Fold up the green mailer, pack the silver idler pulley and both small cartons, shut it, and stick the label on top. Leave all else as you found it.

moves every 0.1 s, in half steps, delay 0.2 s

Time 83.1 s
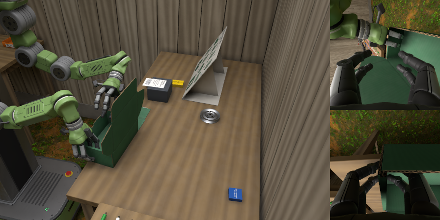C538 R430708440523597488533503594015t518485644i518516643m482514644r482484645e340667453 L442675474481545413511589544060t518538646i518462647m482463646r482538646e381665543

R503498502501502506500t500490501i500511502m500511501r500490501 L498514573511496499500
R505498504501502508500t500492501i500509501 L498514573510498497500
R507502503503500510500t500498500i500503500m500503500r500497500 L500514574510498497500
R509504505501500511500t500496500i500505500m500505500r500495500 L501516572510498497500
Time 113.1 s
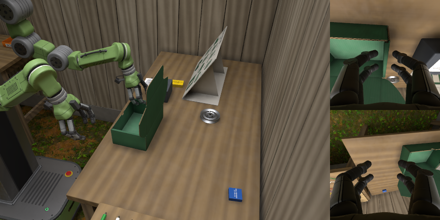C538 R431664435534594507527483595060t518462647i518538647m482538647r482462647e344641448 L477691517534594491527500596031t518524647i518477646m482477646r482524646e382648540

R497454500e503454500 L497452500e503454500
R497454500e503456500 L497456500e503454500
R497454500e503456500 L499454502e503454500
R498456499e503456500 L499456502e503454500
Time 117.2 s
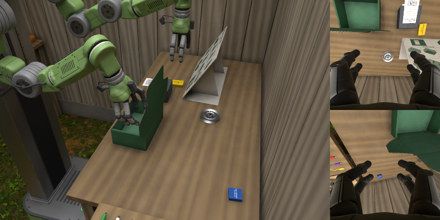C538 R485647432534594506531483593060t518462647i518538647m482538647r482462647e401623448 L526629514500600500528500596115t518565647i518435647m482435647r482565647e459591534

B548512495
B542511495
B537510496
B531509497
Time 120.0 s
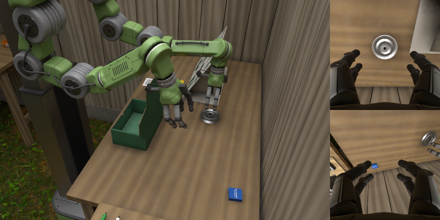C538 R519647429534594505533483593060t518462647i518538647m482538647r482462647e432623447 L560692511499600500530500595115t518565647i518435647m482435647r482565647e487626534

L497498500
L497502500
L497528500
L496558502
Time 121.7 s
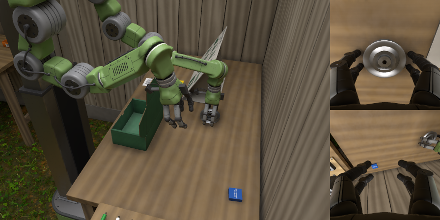C538 R519647428534594505533483593060t518462647i518538647m482538647r482462647e432623447 L560712511500600500530500595099t518555646i518441647m482442646r482558646e488631534

Lt500496500i500512500m500513500r500487500
Lt500495500i500513500m500512500r500488500
Lt500501501i500506501m500506501r500493501
Lt500491501i500519499m500520499r500479499
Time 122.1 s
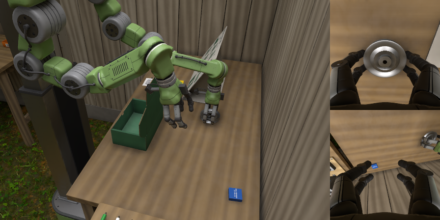C538 R519647428534594505533483593060t518462647i518538647m482538647r482462647e432623447 L560712511500600500530500595084t518551646i518450646m482452646r482548646e488631534

Lt500481499i500532496m500532495r500466495
Lt500477498i500536494m500536493r500462493
hold
hold
L496468502
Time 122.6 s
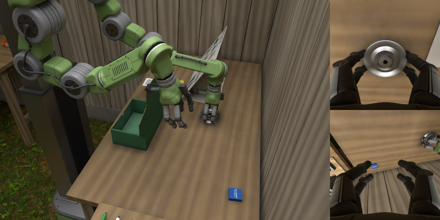C538 R519647428534594505533483593060t518462647i518538647m482538647r482462647e432623447 L560712511500600500530500595080t519549647i518453646m482455646r482546646e488631534

L496432502
L500406500
L497400500500500497500e493482502
L494394501498500496500
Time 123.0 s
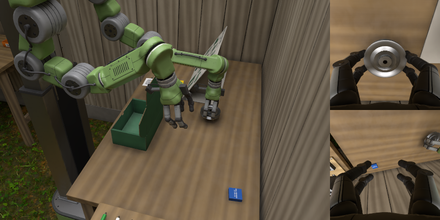C538 R519647429534594505533483593060t518462647i518538647m482538647r482462647e432623447 L559701511500600500530500595080t519549647i518453646m482455646r482546646e486629534

L493390502498500493500
L493386502498500493500
L492386501498500493500
L492386501498500493500
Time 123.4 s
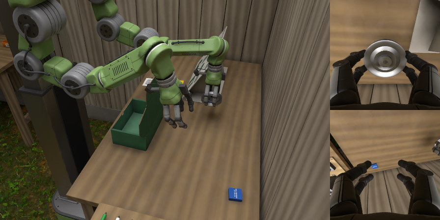C538 R519647428534594505533483593060t518462647i518538647m482538647r482462647e432623447 L558680511505600498530500596080t519549647i518453646m482455646r482546646e482625535

L492386501497500490500
L489384501497500490500
L486386502496500492500
L476388504496500492500
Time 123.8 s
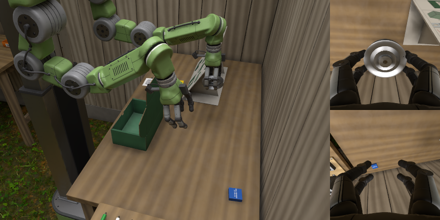C538 R519647428534594505533483593060t518462647i518538647m482538647r482462647e432623447 L557658511511599497530500596080t519549647i518453646m482455646r482546646e479618536

L468390505497500490500
L462392506497500488500e475464506
L461398504496500489500e478472505
L473434504498500493500e489484504
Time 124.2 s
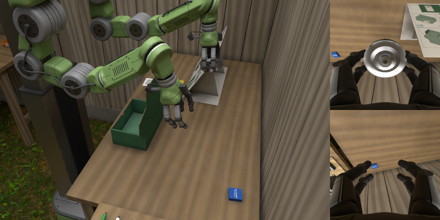C538 R519647429534594505533483593060t518462647i518538647m482538647r482462647e432623447 L552636512518598494530500595080t519549647i518453646m482455646r482546646e474610537

L488470503e499490502
Le503496500
hold
B500500501
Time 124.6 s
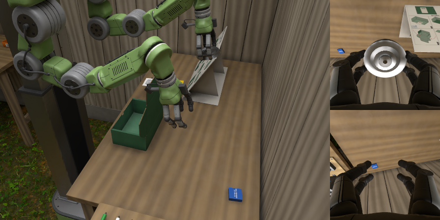C538 R519647428534594505533483593060t518462647i518538647m482538647r482462647e432623447 L548628512521597493530500595080t519549647i518453646m482455646r482546646e473608538

B500499507
B500497520
B500495536
B500493550
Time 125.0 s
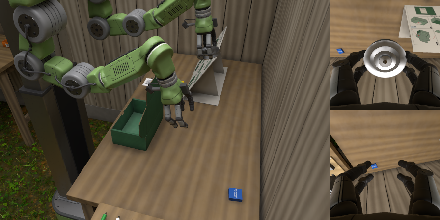C538 R520647431534594506531483593060t518462647i518538647m482538647r482462647e433623447 L548628515521598494528500596080t519549647i518453646m482455646r482546646e472607539

B500491561
B500490570
B500489575
B500489578
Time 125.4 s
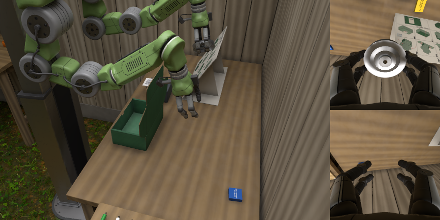C538 R531647448533594512515483597060t518462647i518538647m482538647r482462647e442623450 L544628535522598497511500599080t519549647i518453646m482455646r482546646e465607546

B501489577
B501490573
B500491565
B500492555
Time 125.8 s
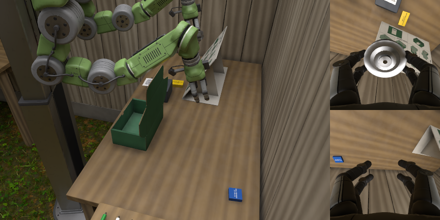C538 R540646472529594518494483598060t518462647i518538647m482538647r482462647e453623455 L534628561522597502490500599080t519549647i518453646m482455646r482546646e455607554

B500494543
B500496528
B500499512
hold
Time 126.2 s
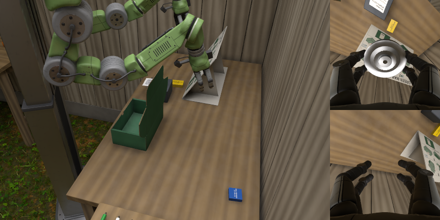C538 R543647488527594522481483597060t518462647i518538647m482538647r482462647e459623460 L526628575522597505477500597080t519549647i518453646m482455646r482546646e447607558

hold
hold
hold
R511500455499504502500t500498500i500502500m500502500r500498500e515504491 Li501535494m501535493r501464493
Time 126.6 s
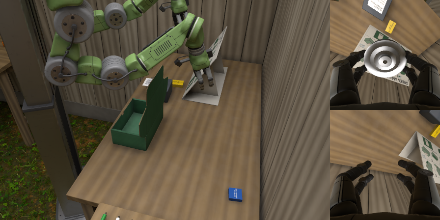C538 R543647488527594522481483597060t518462647i518538647m482538647r482462647e459623460 L525628575522598505476500597080t519549647i518453646m482455646r482546646e447607558

R524502409496508505500t500495500i500505500m500505500r500495500e528506481 Li501535494m501535493r501464493e503498500
R533504385495510503500 Li501535494m501535493r501464493
R533504385495510503500 Li501535494m501535493r501464493
R533504385493510505500 Li501535494m501535493r501464493
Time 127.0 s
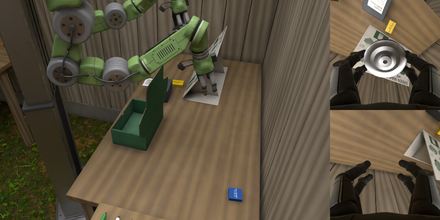C538 R547647474526595519486484598067t518458647i518541647m482541647r482459647e463624457 L525628575522597505477500597080t519549647i518453646m482455646r482546646e447607558

R531504387493508505500 Li501535494m501535493r501464493
R532504390492510504500 Li501535494m501535493r501464493
R530504388492510504500 Li501535494m501535493r501464493
R533502388493510505500 Li502535494m502535493r502464493
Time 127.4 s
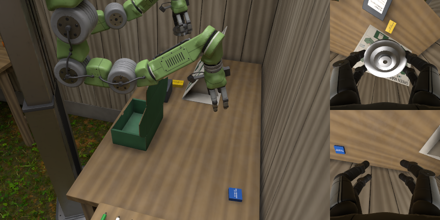C538 R554649450523596514492487599069t518457647i518543647m482542647r482458647e470621450 L525628575522597505476500597080t519549647i518453646m482455646r482546646e447607558

R533504388495510503500 Li502535494m502535493r502464493
R532506390493510502500 Li502535494m502535493r502464493
R529514390492510504500 Li502535494m502535493r502464493
R528532397492510504500 Li502535494m502535493r502464493
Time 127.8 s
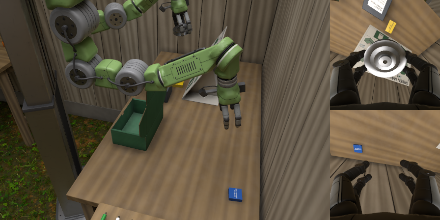C538 R561650427520597510499490600070t518457647i518543647m482542647r482458647e479618442 L525628575522597505477500597080t519549647i518453646m482455646r482546646e447607558

R524554409492510504500 Li502535494m502535493r502464493
R517580431493510502500 Li502535494m502535493r502464493
R510598449493510502500 Li502535494m502535493r502464493
R503610464493510502500 Li502535494m502535493r502464493
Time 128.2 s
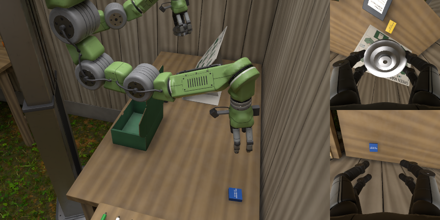C538 R566661408517598505506494600070t518457647i518543647m482542647r482458647e486618434 L525628575522597505477500597080t519549647i518453646m482455646r482546646e447607558

R502612471493508502500 Li502535494m502535493r502464493
R502614476493508502500 Li502535494m502535493r502464493
R502606478493508502500 Li502535494m502535493r502464493
R500568487 Li502535494m502535493r502464493
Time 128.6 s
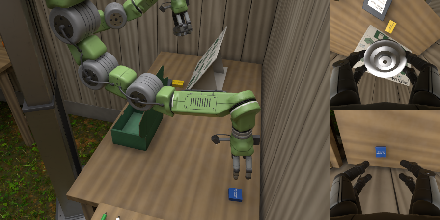C538 R567683401514599501513498599070t518457647i518543647m482542647r482458647e488625432 L525628575522597505476500597080t519549647i518453646m482455646r482546646e447607558

R498526496 Li502535494m502535493r502464493
Li502535494m502535493r502464493
Li502535494m502535493r502464493
Li502535494m502535493r502464493
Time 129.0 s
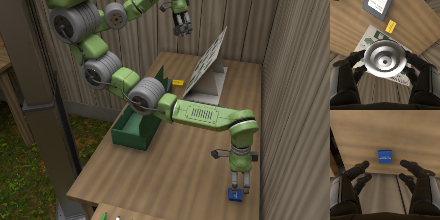C538 R567693399513599498515500599070t518457647i518543647m482542647r482458647e488628431 L525628575522598505477500597080t519549647i518453646m482455646r482546646e447607558

Li502535494m502535493r502464493
R500498503 Li502535494m502535493r502464493
Li502535494m502535493r502464493
Li502535494m502535493r502464493
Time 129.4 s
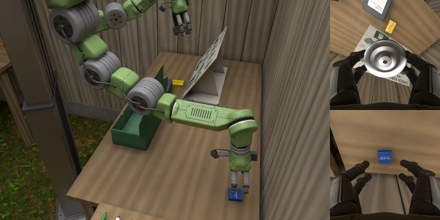C538 R567692399514599498515500599070t518457647i518543647m482542647r482458647e488628431 L525628575522598505476500597080t519549647i518453646m482455646r482546646e447607558

Li502535494m502535493r502464493
R498496503 Li502535494m502535493r502464493
Li502535494m502535493r502464493
R496514502t500499500i500501500m500502500r500498500 Li502535494m502535493r502464493
R497546500500500503500 Li502535494m502535493r502464493
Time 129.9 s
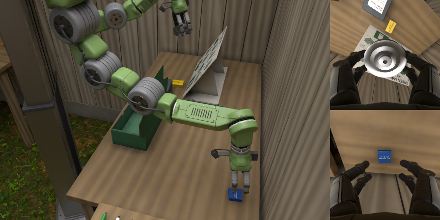C538 R568692399514599498515500599070t518457647i518543647m482542647r482458647e488628431 L525628575522597505476500597080t519549647i518453646m482455646r482546646e447607558

R494566501501500506500 Lt499480498i502535494m502535493r502464493
R497566500 Li502535494m502535493r502464493
R496560502500500503500 Li502535494m502535493r502464493
R496550502 Li502535494m502535493r502464493
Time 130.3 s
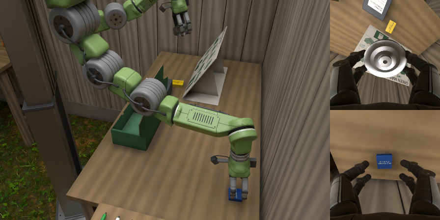C538 R567704399511599499515500599071t518456647i518543647m482544647r482456647e490628430 L525628575522598505476500597080t519549647i518453646m482455646r482546646e447607558

R496532502 Li502535494m502535493r502464493
R496514502 Li502535494m502535493r502464493
Li502535494m502535493r502464493
Ri500501500 Li502535494m502535493r502464493
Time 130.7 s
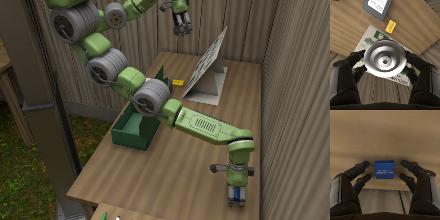C538 R567711399510599499515500599071t518456647i518543647m482544647r482456647e492628430 L525628575522597505476500597080t518549647i518453646m482455646r482546646e447607558

Rt500506500i500495500m500495500r500505500 Li503535494m502535493r502464493
Rt500511500i500489500m500489500r500511500 Li503535494m502535493r502464493
Rt500512500i500488500m500489500r500512500 Li503535494m503535493r502464493
Rt500512500i500488500m500488500r500512500 Li503535494m503535493r503464493
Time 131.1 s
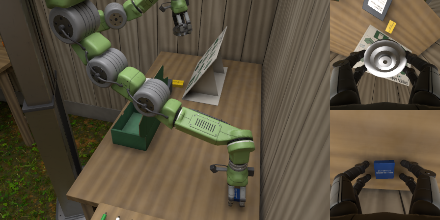C538 R567711399510599499515499599065t518461647i518542646m482540647r482460647e493628430 L525628575522598505476500597080t518549647i518453646m482455646r482546646e447607558

Rt500511500i500488500m500487500r500512500 Li503535494m503535493r503464493
Rt500505500i500489500m500494500r500505500 Li503535494m503535493r503464493
Ri500495500m500499500r500501500 Li503535494m503535493r503464493
Rt500503499m500494498r500505498 Li503535494m503535493r503464493
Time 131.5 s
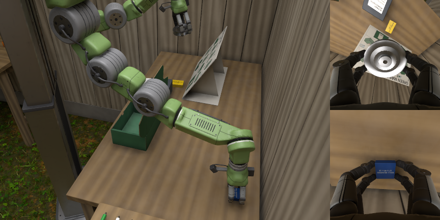C538 R567711399510599499515500599043t518472647i518531647m482530648r482470647e493628430 L525628575522597505476500597080t518549647i518453646m482455646r482546646e447607558

Rt500508498i500492498m500489497r500511497 Li503535494m503535493r503464493
Rt500510497i500489497m500486496r500515496 Li503535494m503535493r503464493
Ri500488497 Li503535494m503535493r503464493
Rr500513497 Li503535494m503535493r503464493
Li503535494m503535493r503464493
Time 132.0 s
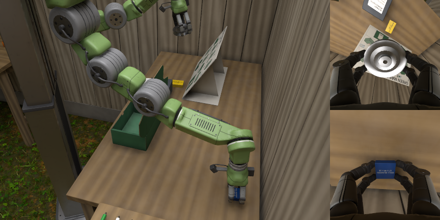C538 R567711399510599499515500599042t518473646i518530646m482529647r482472646e493628430 L525628575522598505476500597080t518549647i518453646m482455646r482546646e447607558

Li503535494m503535493r503464493
Li503535494m503535493r503464493
R496482502 Li503535494m503535493r503464493
R496446502 Li503535494m503535493r503464493
R499416502 Li503535494m503535493r503464493
R496404505 Li503535494m503535493r503464493
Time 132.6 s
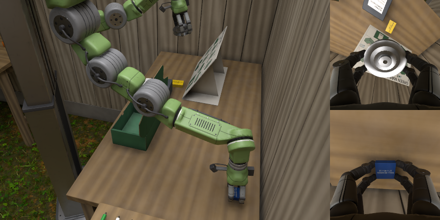C538 R567707399510599499515500599042t518473646i518530646m482529647r482472646e491628430 L526628575521598505476500597080t518549647i518453646m482455646r482546646e447607558

R496402515500496500500 Li503535494m503535493r503464493
R497400526500492500500 Li503535494m503535493r503464493
R498400542500488500500 Li503535494m503535493r503464493
R499402556500486500500 Li503535494m503535493r503464493
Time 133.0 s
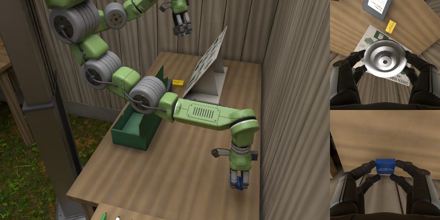C538 R567688402511599499512500599042t518473646i518530646m482517644r482483644e489626432 L525628575522598505476500597080t518549647i518453646m482455646r482546646e447607558

R499404566500484503500 Li503535494m503535493r503464493
R499404568500482503500 Li503535494m503535493r503464493
R496406569502480501500e507468526 Li503535494m503535493r503464493
R498406567500480500500e508468525 Li503535494m503535493r503464493
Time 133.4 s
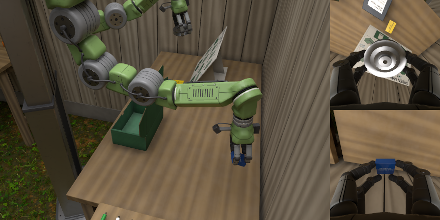C538 R567672412510599499503500600042t518473646i518530646m482516643r482484644e488622436 L525628575522598505476500597080t518549647i518453646m482455646r482546646e447607558

R498426554500486500500 Li503535494m503535493r503464493
R498458529502492501500 Li503535494m503535493r503464493
Li503535494m503535493r503464493
Li503535494m503535493r503464493
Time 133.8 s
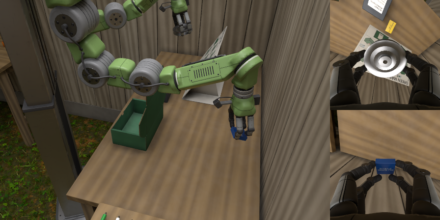C538 R567656424511599500492500600042t518473646i518530646m482516643r482484644e489615441 L525628575522598505476500597080t518549647i518453646m482455646r482546646e447607558

Li503535494m503535493r503464493
Li503535494m503535493r503464493
Li503535494m503535493r503464493
Li503535494m503535493r503464493
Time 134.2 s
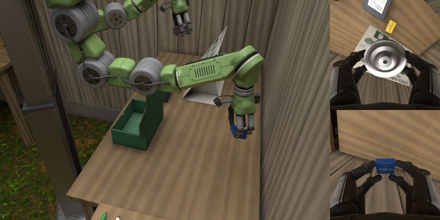C538 R567656424510599501491500600042t518473646i518530646m482516643r482484644e489615441 L525628575522598505476500597080t518549647i518453646m482455646r482546646e447607558

R496496502 Li503535494m503535493r503464493
Li503535494m503535493r503464493
Li503535494m503535493r503464493
Li503535494m503535493r503464493
Li503535494m503535493r503464493 B500500499
Li503535494m503535493r503464493 B496504492
Li503535494m503535493r503464493 B489511479
Li503535494m503535493r503464493 B481521463
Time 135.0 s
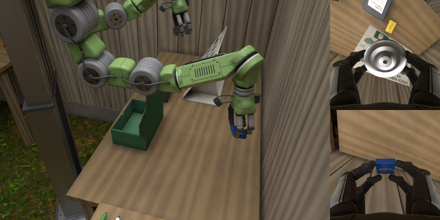C538 R567655424510599501491500600042t518473646i518530646m482516643r482484644e488615441 L525628575522598505477500597080t518549647i518453646m482455646r482546646e447607558

Li503535494m503535493r503464493 B475529450
Li503535494m503535493r503464493 B469536438
Li503535494m503535493r503464493 B465540430
Li503535494m503535493r503464493 B463543424
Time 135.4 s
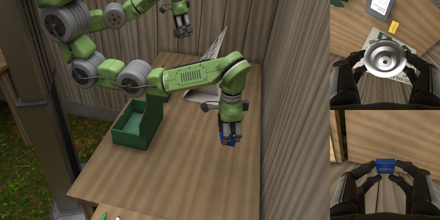C538 R548656412510600500503500600042t518473646i518530646m482516643r482484644e468615439 L524628567522598503488500599080t518549647i518453646m482455646r482546646e442607560

Li503535494m503535493r503464493 B463544423
Li503535494m503535493r503464493 B464543424
Li503535494m503535493r503464493 B467540430
Li503535494m503535493r503464493 B471535439
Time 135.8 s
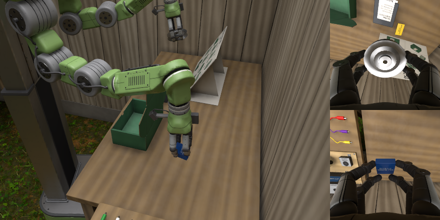C538 R507655397510599498524499597041t518473646i518530646m482516643r482484644e435615440 L517628554522597498509500600080t518549647i518453646m482455646r482546646e437607564

Li503535494m503535493r503464493 B475528450
Li503535494m503535493r503464493 B482520463
Li503535494m503535493r503464493 B489511478
Li503535494m503535493r503464493
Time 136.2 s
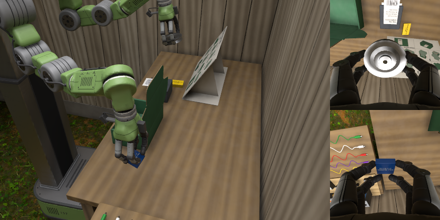C538 R475655393510599496540500592041t518473646i518530646m482516643r482484644e413615445 L510628546522597494525500597080t518549647i518453646m482455646r482546646e434607567

Li503535494m503535493r503464493
Li503535494m503535493r503464493
Li503535494m503535493r503464493
Li503535494m503535493r503464493
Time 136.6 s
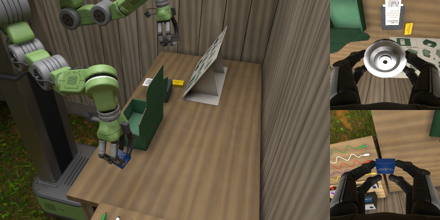C538 R471656391509599496542500591041t518473646i518530646m482516643r482484644e412615445 L510628543521598494528500596080t518549647i518453646m482455646r482546646e433607567

Li503535494m503535493r503464493
Li503535494m503535493r503464493
Li503535494m503535493r503464493
Li503535494m503535493r503464493
